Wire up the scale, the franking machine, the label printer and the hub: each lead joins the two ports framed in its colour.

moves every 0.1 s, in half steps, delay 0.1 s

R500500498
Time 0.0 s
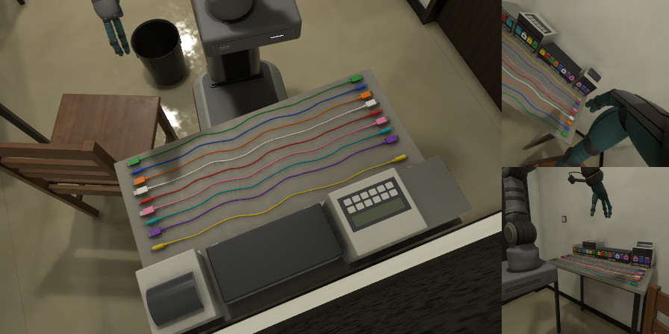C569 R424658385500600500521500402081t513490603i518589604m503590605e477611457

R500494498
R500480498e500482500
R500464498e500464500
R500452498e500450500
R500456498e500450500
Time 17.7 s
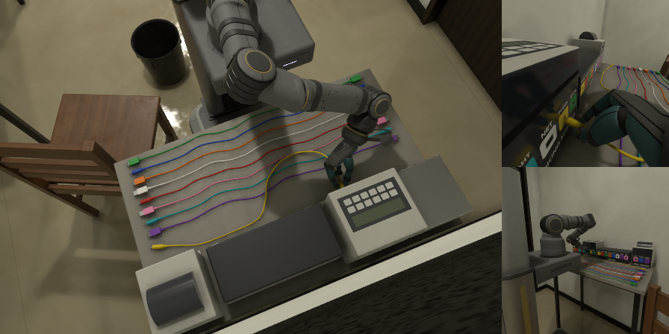C569 R545730321519577439404500471001t513530605i513548606m506538553e491661356

R491490493e502480502
R489500490e498486502
R489506490500502500500
R495508493
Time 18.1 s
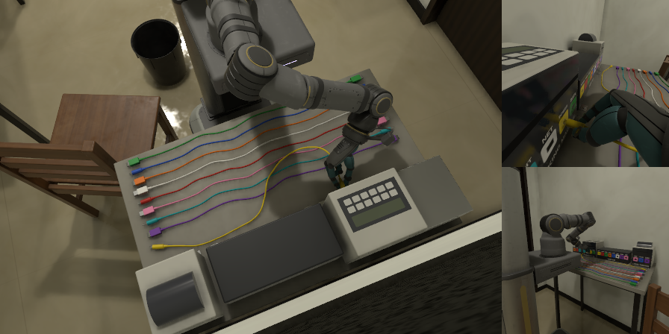C569 R544729321518577439404500471000t513530604i513548606m506538553e491658357

R503506494
R505502497500502500500
R505500497
R503498496
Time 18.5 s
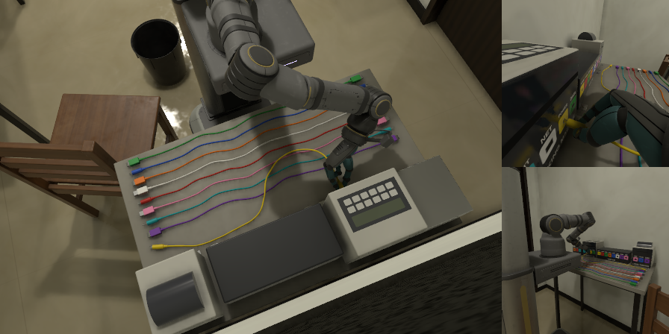C569 R544730321517577438404500472000t512530604i513549606m506538553e492659357

hold
hold
hold
R501500494500502500500
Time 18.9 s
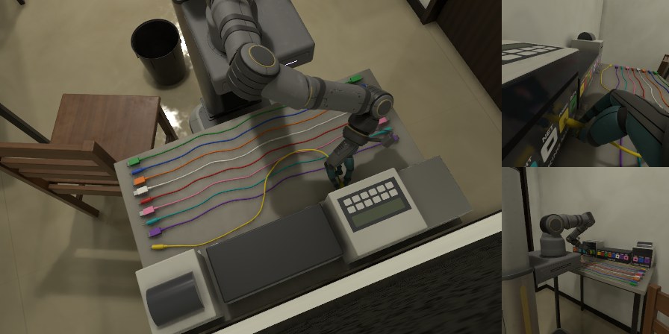C569 R544729321517577438404500473000t513530604i513549606m506538553e492659357

R501500492500504500500
hold
R501498492500504498500t505514495i503485494
R497500493501498494500t502505499i501495499
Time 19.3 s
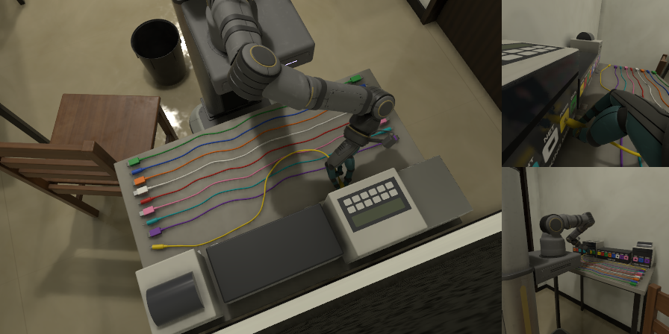C569 R545729321516577438403500474000t512530604i513549606m506538553e493659357

R492500497501494490500t500499500i500501500
Rt500499500
R494500499501496496500t500498500i499501500
Rt501498500i500502500
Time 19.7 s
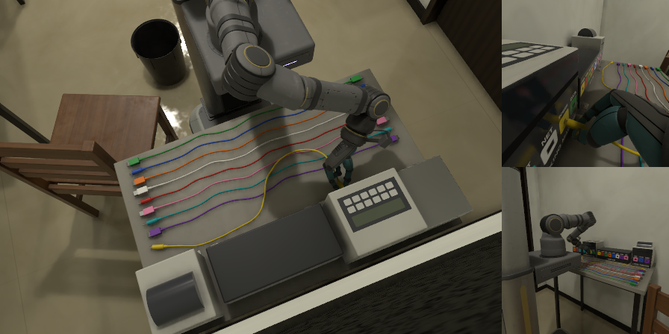C569 R544730320521577439404504472004t512528605i513550606m506538553e490658357

Rt501495499i500506499m500500501
Rt501494499m500501503
Rt500496500m500499504
Rm500498507
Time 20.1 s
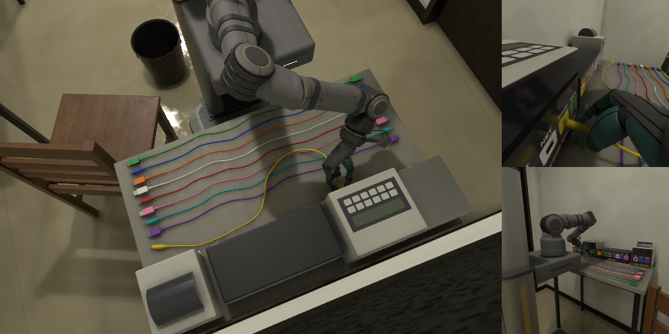C569 R544730320521576439404504471012t513522604i513556605m506538555e489658356

R500498502500500498500
R493496507502496486500m500501503
R486494512506492475500t500501500m500500502
R479492517507488465500
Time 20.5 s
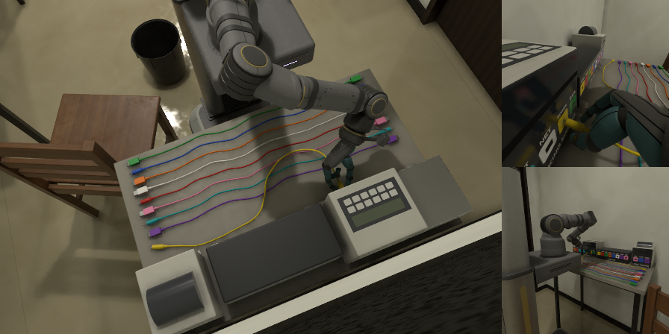C569 R543729321528575441405511469012t513522605i513556605m506537561e485656356

R481492518509488465500
R488494514506492475500
Rm500500501
R498500502501498496500
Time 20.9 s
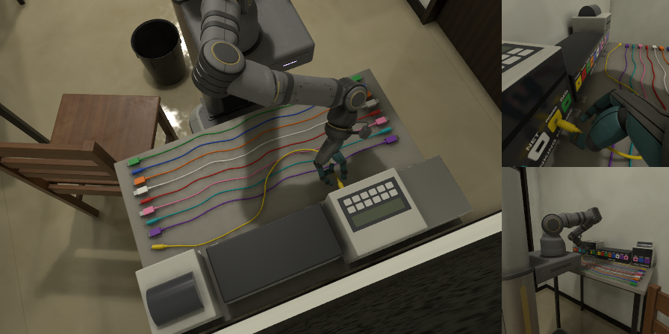C569 R541728324543572445410527465011t513523605i513556605m506536562e476654356

hold
hold
R502502500494500515500e525508497
R506504501490500529500
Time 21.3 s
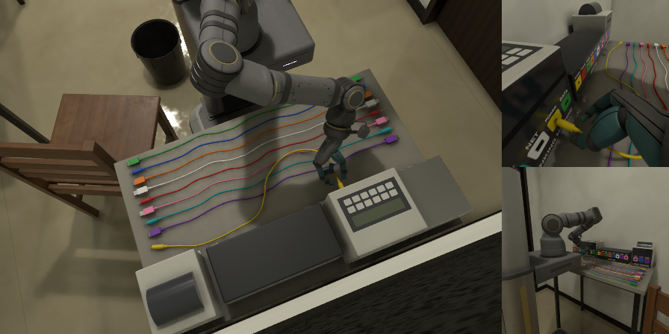C569 R541728324542572445410526464011t513523605i513556605m506536562e475654356

R510506501484502540500
R510504499484502540500
R506502501488502529500
hold
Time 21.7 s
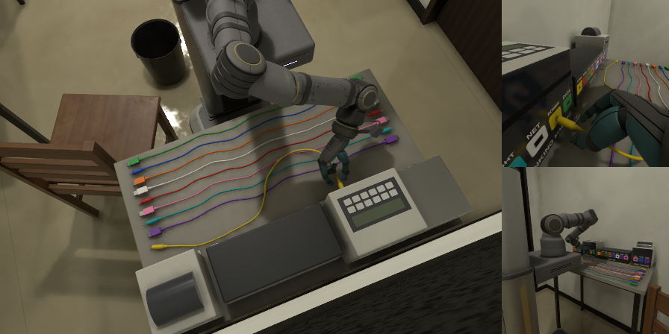C569 R542729324525574438407502464011t513523605i513556605m506536563e488656357

hold
hold
hold
R500504498500498500500
R501510496t500503500i500499500
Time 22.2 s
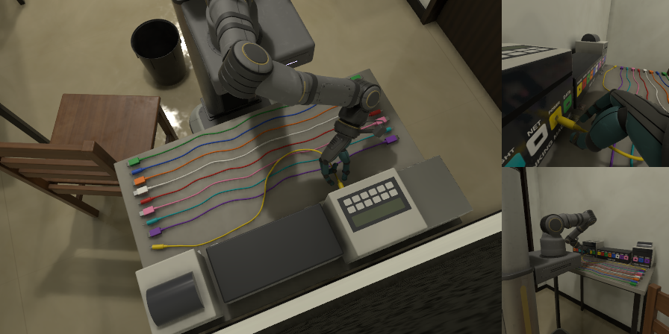C569 R542729324524574438407500464011t513523605i513556605m506536563e489656357

Rt500505500i500496500
R498504498500500498500t500505500
Rt500505500i500496500
R498500500t500505500i500496500
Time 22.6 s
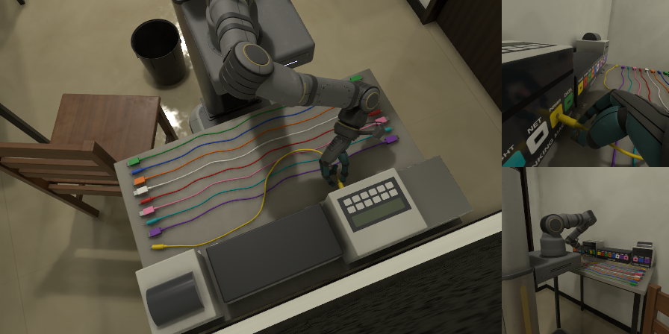C569 R542731324524574438407500463005t513527605i513553605m506536563e489657357

R500500500t500505500i500496500
Rt500505500i500496500
Rt500505500i500496500
Rt500505499i500496500
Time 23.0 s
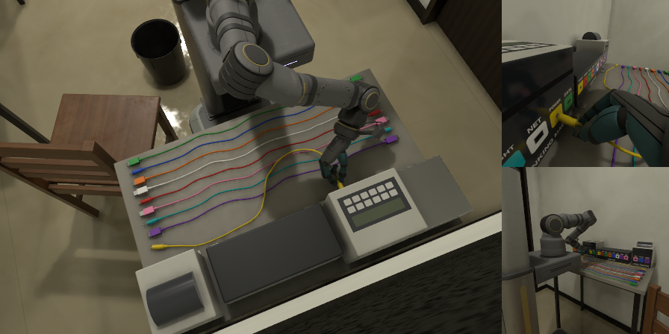C569 R543731324525574438407500463000t513533605i513548605m506536563e489657357

Rt500501499
Rt501506498i501495498m500500499
Rt501510497i502491497m500500497
Rt501512496i502490496
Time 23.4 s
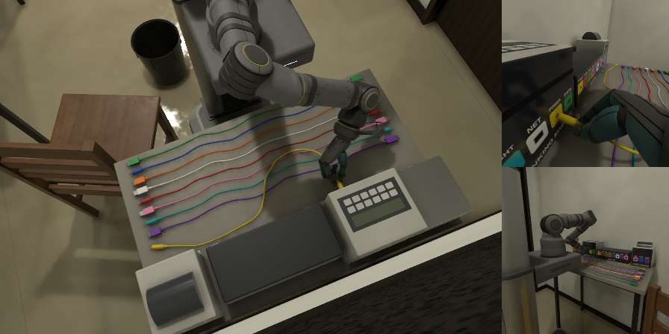C569 R543731324525574438407500463000t513534604i514547605m506536562e489657357

Rm500500497
Rm500500497
R498492498
R498488498m500500497
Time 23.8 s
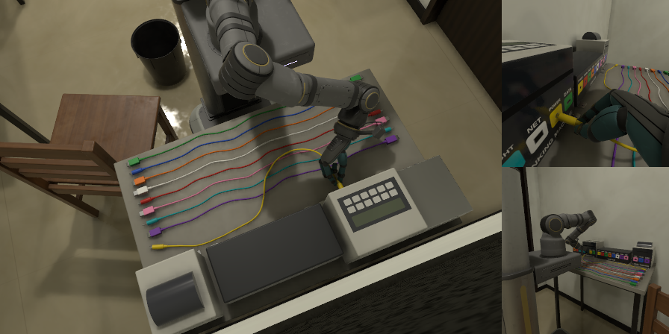C569 R543731324525574438407500463000t513536604i514547605m506537558e489656357

R501488494500502500500
R503492490500504500500t501506498i501494498m500500497
R506496489500506500500t500505498i500495498m500501498
R506498487500506500500t501505498i501495498
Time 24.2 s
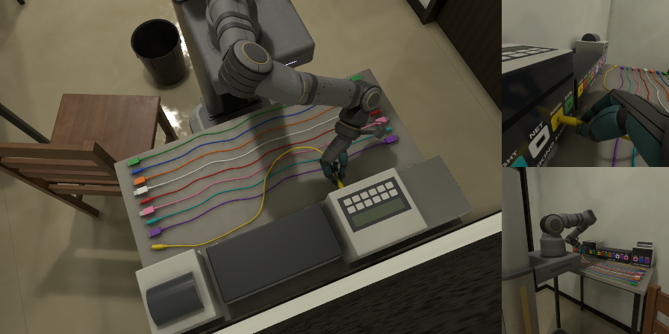C569 R543729323523574437406500465000t512538603i514545605m506537555e489656357

R508498485500508500500t501506498i501494498
R508498483t502506498i501493498m500500499
R508500483500506500500t502506498i501492497
R507500483t503507498i501490497
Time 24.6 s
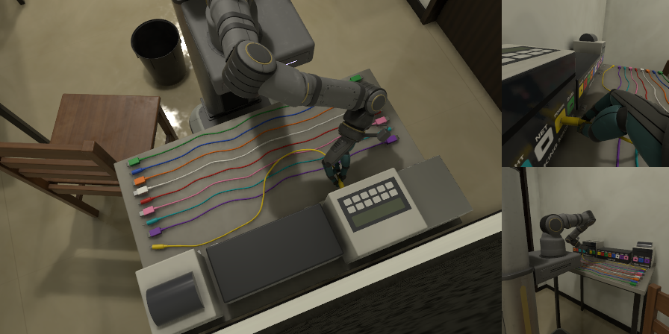C569 R544729322521575437405500469000t510540603i514546605m506538552e491657357

R505500482
R502500484i502491496
Ri502490496
R502502486t505508497
